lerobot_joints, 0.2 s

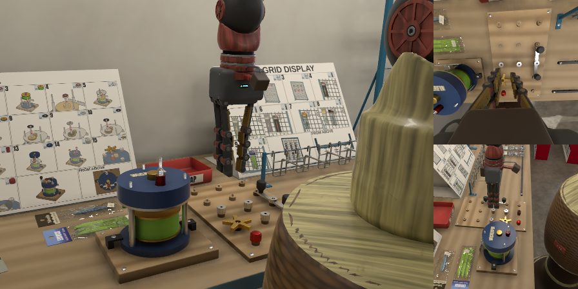R joints 42 3 38 112 2 28 -4, 348 -275 123, 1 1 -100, -64 -77 -1, 23. Torso joints 269. Camera 84 472 385, 36 -89 -28, -93 -38 2
{"j1.pos": 41.6, "j2.pos": 2.6, "j3.pos": 37.7, "j4.pos": 111.6, "j5.pos": 2.0, "j6.pos": 27.9, "j7.pos": -3.6, "grip.pos": 17, "t1.pos": 268.7}

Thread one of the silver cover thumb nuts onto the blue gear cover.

{"j1.pos": 46.0, "j2.pos": 6.6, "j3.pos": 39.6, "j4.pos": 109.1, "j5.pos": 0.8, "j6.pos": 24.3, "j7.pos": -7.0, "grip.pos": 17, "t1.pos": 268.7}
